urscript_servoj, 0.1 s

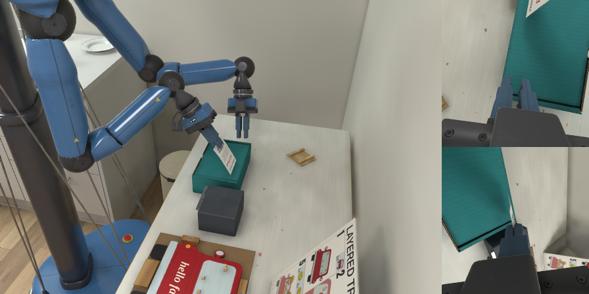R joints -23 -8 129 -26 -94 -51, 456 -163 177, 54 -25 -80, 73 -33 60, 0. L joints -16 28 72 30 -96 -94, 560 -43 117, -10 -50 -86, -92 39 -12, 13. Torso joints 728. Base. Camera 308 -1108 853, 13 80 -59, 99 -17 0
servoj([-0.4023, -0.1451, 2.2473, -0.4570, -1.6321, -0.8824]) # right
rq_move(254) # right
servoj([-0.2869, 0.4924, 1.2561, 0.5321, -1.6775, -1.6368]) # left
rq_move(219) # left
set_torso([0.728])
set_base([0.000, 0.000, 0.0000])

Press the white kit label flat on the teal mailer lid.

servoj([-0.4991, -0.0542, 2.1471, -0.4838, -1.6739, -0.7996]) # right
rq_move(255) # right
servoj([-0.2865, 0.4916, 1.2576, 0.5329, -1.6781, -1.6367]) # left
set_base([0.000, 0.000, -0.0002])
